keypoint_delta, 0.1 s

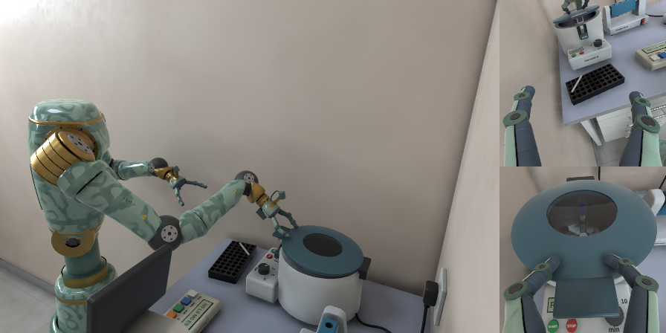R 112 443 779, 69 61 -38, -48 0 -88, 42, tips 0 -27 96, 0 26 96. L -178 440 995, 77 36 -53, -64 30 -71, 83, tips 0 50 96, 0 -49 97. Camera 628, 0 33 95, 100 -1 0

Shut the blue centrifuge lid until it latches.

R508512496506500508496500490t500496500i500505500 L500500500500500500500500500
